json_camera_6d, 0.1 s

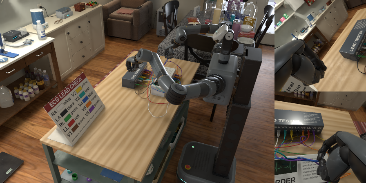R 253 -265 2009, -7 96 26, -57 -25 78, 0, tips 15 41 106, 24 47 108, 6 45 64, -14 43 56. L -27 -150 1682, -11 72 69, 59 61 -53, 0, tips 14 -41 121, 24 -50 125, 6 -51 125, -13 -52 121. Base. Camera 1129, 0 -82 -57
{"right": {"position": [0.253, -0.265, 2.009], "rotation": [-0.816, 0.091, -0.571, -0.574, -0.250, 0.780], "gripper": 0.000, "thumb": [0.015, 0.041, 0.106], "index": [0.024, 0.047, 0.108], "middle": [0.006, 0.045, 0.064], "ring": [-0.014, 0.043, 0.056]}, "left": {"position": [-0.027, -0.150, 1.682], "rotation": [0.800, -0.348, 0.489, 0.590, 0.605, -0.534], "gripper": 0.000, "thumb": [0.014, -0.041, 0.121], "index": [0.024, -0.050, 0.125], "middle": [0.006, -0.051, 0.125], "ring": [-0.013, -0.052, 0.121]}, "base": [0.000, 0.000, 0.000]}

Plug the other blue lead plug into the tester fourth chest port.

{"right": {"position": [0.248, -0.271, 1.980], "rotation": [-0.817, 0.091, -0.570, -0.573, -0.248, 0.781], "gripper": 0.000, "thumb": [0.020, 0.056, 0.098], "index": [0.023, 0.034, 0.096], "middle": [0.006, 0.045, 0.064], "ring": [-0.013, 0.042, 0.057]}, "left": {"position": [-0.028, -0.150, 1.682], "rotation": [0.800, -0.348, 0.489, 0.590, 0.606, -0.534], "gripper": 0.000, "thumb": [0.015, -0.041, 0.121], "index": [0.024, -0.053, 0.125], "middle": [0.006, -0.050, 0.124], "ring": [-0.013, -0.052, 0.121]}, "base": [0.000, 0.000, 0.000]}
